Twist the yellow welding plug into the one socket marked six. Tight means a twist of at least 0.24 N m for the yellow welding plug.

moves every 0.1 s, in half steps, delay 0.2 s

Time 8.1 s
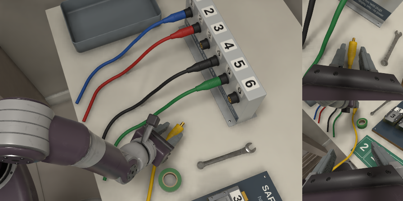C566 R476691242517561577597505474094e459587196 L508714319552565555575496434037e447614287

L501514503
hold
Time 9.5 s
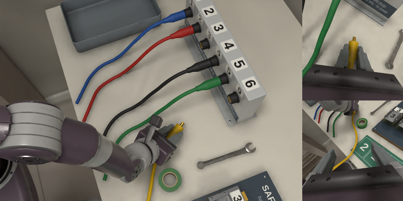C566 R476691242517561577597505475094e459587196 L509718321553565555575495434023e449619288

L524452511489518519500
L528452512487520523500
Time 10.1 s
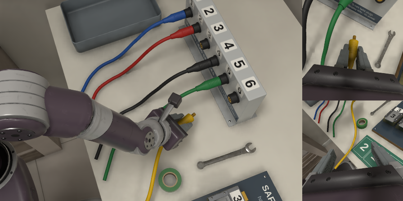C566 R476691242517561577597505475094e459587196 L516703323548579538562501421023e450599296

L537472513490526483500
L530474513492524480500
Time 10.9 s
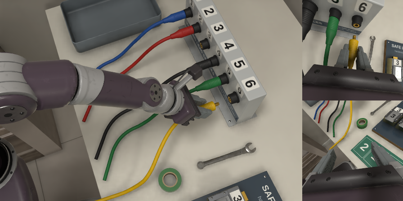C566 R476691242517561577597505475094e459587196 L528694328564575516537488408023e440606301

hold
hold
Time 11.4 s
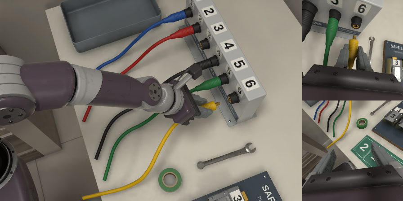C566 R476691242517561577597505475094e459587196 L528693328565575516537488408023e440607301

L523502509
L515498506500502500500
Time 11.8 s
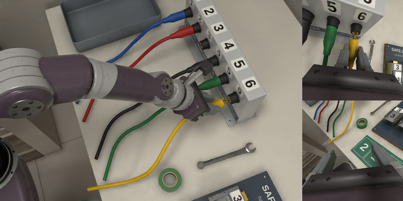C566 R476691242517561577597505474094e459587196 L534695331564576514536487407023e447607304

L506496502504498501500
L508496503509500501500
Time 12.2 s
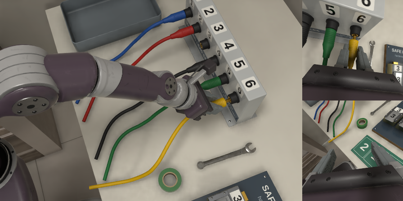C566 R476691242517561577597505474094e459587196 L535694331563576516536490407023e450605304

L509496504515500503500
L511496505513502502500
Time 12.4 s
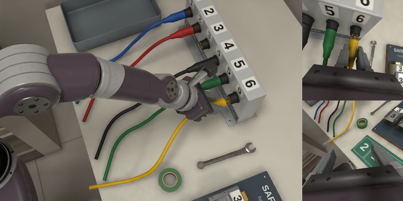C566 R476691242518561577597505474094e459587196 L535694331561577518536493407023e451604304

L511496505512502503500
L511496505509500501500
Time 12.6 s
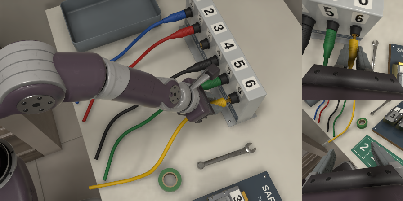C566 R476691242517561577597505475094e459587196 L535695331559577523536500407023e454601303

hold
hold
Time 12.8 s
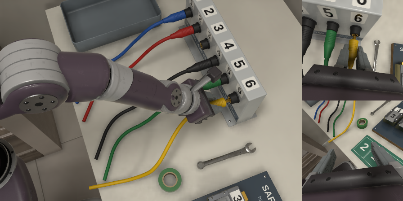C566 R476691242518561577597505474094e459587196 L535694331558578526536505407023e456599303

hold
L505496503
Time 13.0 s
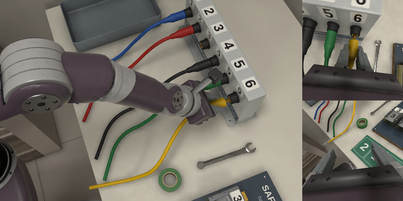C566 R476691242518561577597505475094e459587196 L535695331558577526536505407023e456600303

L502498501498500496500
L498496499486500493500
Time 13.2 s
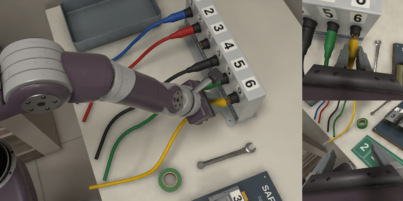C566 R476691242518561577597505475094e459587196 L535695331558577526536505407023e456600303

L495494497475500490500
L492494497481500492500
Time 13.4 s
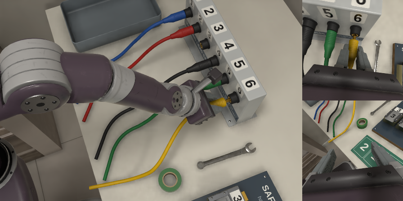C566 R476691242517561577597505475094e459587196 L535695331559577526536504407023e455600303

hold
L496496499498500499500
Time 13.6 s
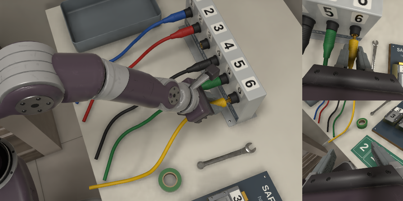C566 R476691242517561577597505475094e459587196 L535694331561577519536495407023e451603303

hold
hold
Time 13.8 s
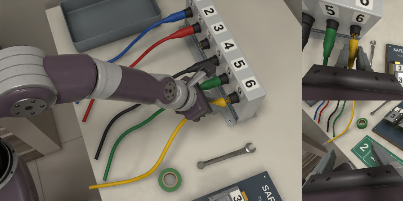C566 R476691242517561577597505475094e459587196 L534694330563576517535492407023e448605303

L497498498
hold
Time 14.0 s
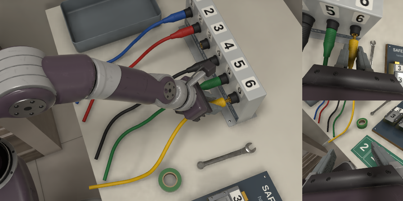C566 R476691242517561577597505475094e459587196 L534694331563576517535491407023e448605303

L498498499
L500498500
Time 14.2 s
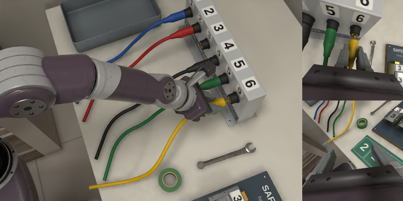C566 R476691242517561577597505475094e459587196 L534694330563576517535491407023e448605303

L502498501
L502498501
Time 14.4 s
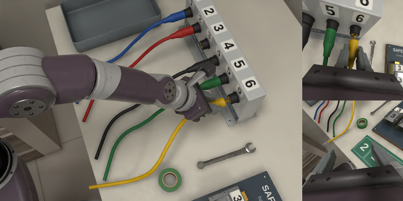C566 R476691242517561577597505475094e459587196 L534694330563576517535491407023e448605303

L502498501
L502496501502498501500
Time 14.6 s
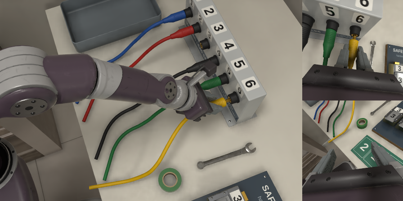C566 R476691242517561577597505475094e459587196 L535694331563576517535491407023e448605303

L502496501506498502500
L502498501509500504500
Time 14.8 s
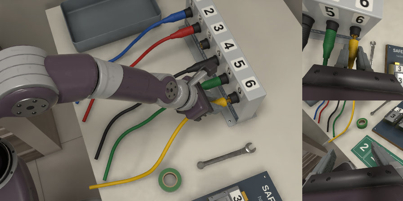C566 R476691242517561577597505475094e459587196 L535694331563576517536491407023e449605303

L502498501511502505500
L502498501513500506500
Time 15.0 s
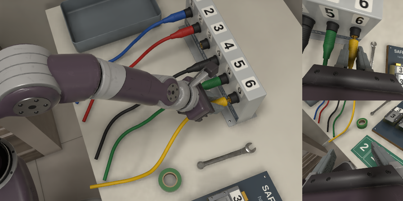C566 R476691242517561577597505474094e459587196 L536694331562576520536496407023e451603303

L500498500511500505500
hold
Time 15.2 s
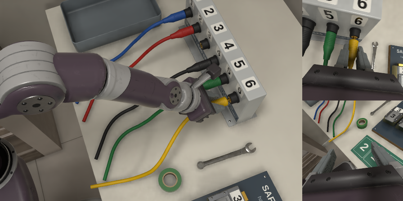C566 R476691242517561577597505474094e459587196 L536694331561576522536499407023e452602303

hold
hold
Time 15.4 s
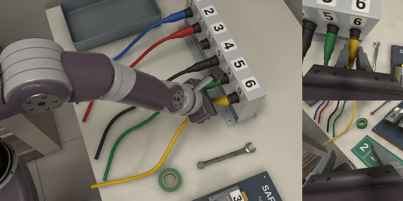C566 R476691242517561577597505475094e459587196 L536694331559576526536503407023e455600303

hold
hold
L497498498
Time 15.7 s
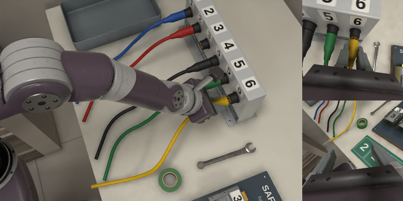C566 R476691242517561577597505475094e459587196 L536694331559576525536503407023e455600303

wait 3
L500498500497500501500
L503498499494500501500
L504498501494500501500
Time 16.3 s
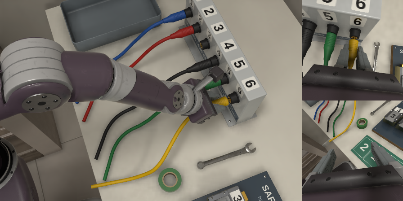C566 R476691242517561577597505475094e459587196 L536694331559576525536503407023e455600303

L504498501494500501500
L504498501494500501500
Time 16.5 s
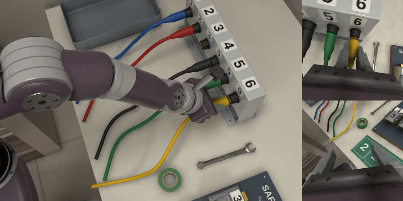C566 R476691242517561577597505475094e459587196 L537694331559577524536501407023e456600304

L504498501
L502498501499500497500
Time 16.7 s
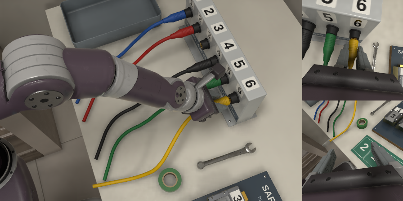C566 R476691242517561577597505475094e459587196 L537694331559578522536500407023e456600304

L502498501501500496500
hold
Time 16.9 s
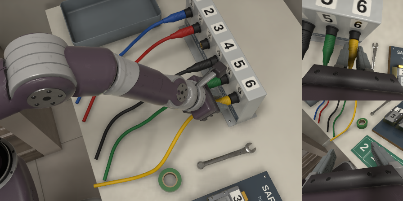C566 R476691242517561577597505475094e459587196 L538694332559578522536498407024e457600305

L503498499502500497500
hold
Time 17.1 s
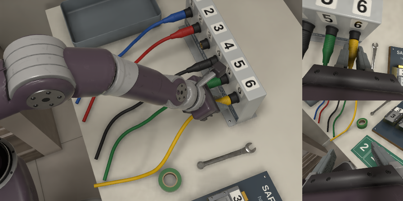C566 R476691242517561577597505474094e459587196 L538694332559578521536498407023e456601305

hold
L504498501515502503500
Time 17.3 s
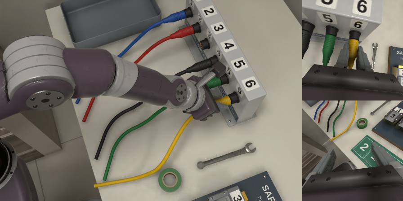C566 R476691242517561577597505475094e459587196 L538694332560577522536498407023e456601304

L504496501529502508500
L504496501535502509500
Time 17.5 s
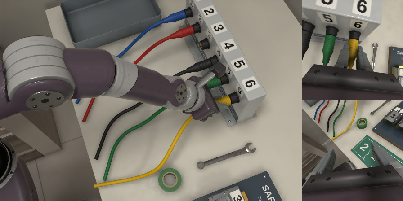C566 R476691242517561577597505475094e459587196 L538694332560577522536498407023e456601304

L503496499534502511500
L502496501535502512500
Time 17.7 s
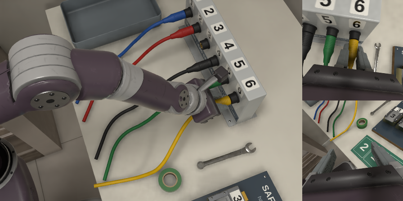C566 R477691242517561577597505474094e459587196 L538694332556576532536512408023e462597301

L502496501535504512500
L502496501535504512500
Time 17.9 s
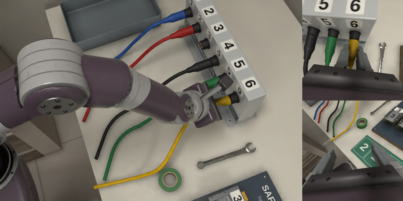C566 R476691242517561577597505475094e459587196 L538694332553575539536522409023e463597300

L501496503535504512500
L501496503535504512500
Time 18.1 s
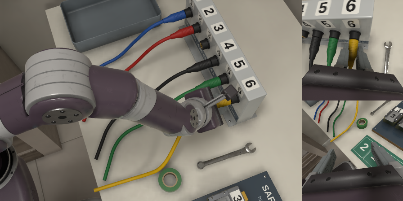C566 R476691242517561577597505474094e459587196 L538694332548571551534538414023e467600295

L499496502534504514500
L499496502534504514500
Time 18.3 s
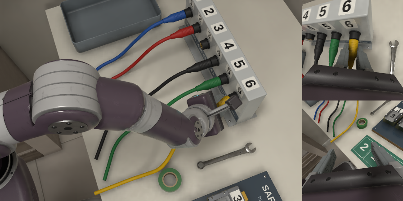C566 R476691242517561577597505474094e459587196 L538694332545566560532551420023e469602293

L499494502534504514500
L499494502534504514500
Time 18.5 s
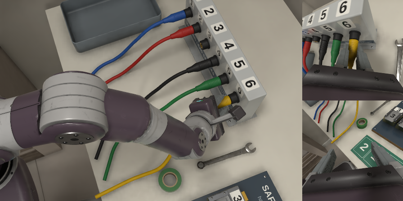C566 R476691242517561577597505474094e459587196 L537694332543562566530559425023e470604291

L501494503534504514500
L501494503534504514500
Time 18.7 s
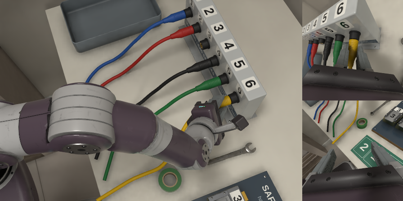C566 R476691242517561577597505474094e459587196 L537694332540555573527569433023e472607288

L501494503534504514500
L501494503534504514500
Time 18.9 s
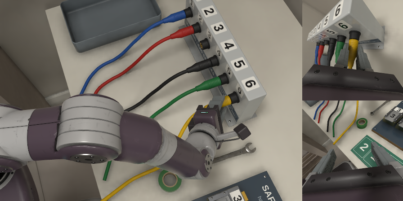C566 R476691242517561577597505474094e458587196 L537694332537548580523578442023e474611286

L501494503535504517500
L501492503535504517500
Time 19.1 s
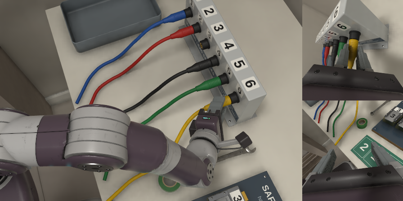C566 R476691242517561577597505474094e458587196 L537694332535539585519586453023e476616284

L501492503533504515500
L501492503533504515500
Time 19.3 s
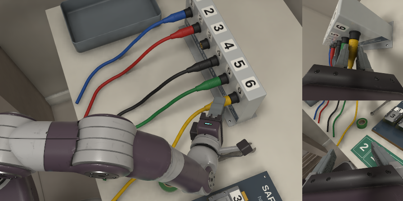C566 R476691242517561577597505474094e458587196 L537694332533530590515592464023e478621282

L501492503535504517500
L501492503535504517500
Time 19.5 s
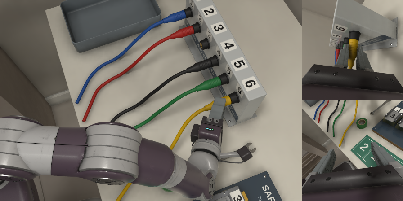C566 R476691242517561577597505474094e458587196 L537694332532520593510596475023e479626281

L501492503535504517500
L501492503535504517500
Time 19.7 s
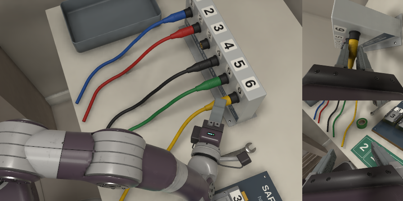C566 R476691242517561577597505474094e458587196 L537694332531510594505599488023e480631280

L501492503533502515500
L501492503519502511500
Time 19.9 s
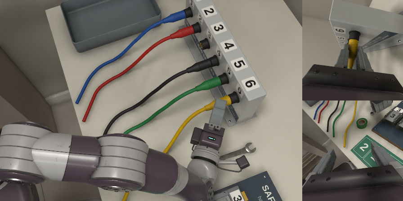C566 R476691242517561577597505474094e458587196 L537694332531500595500600500023e481637280

hold
L501492503502502504500
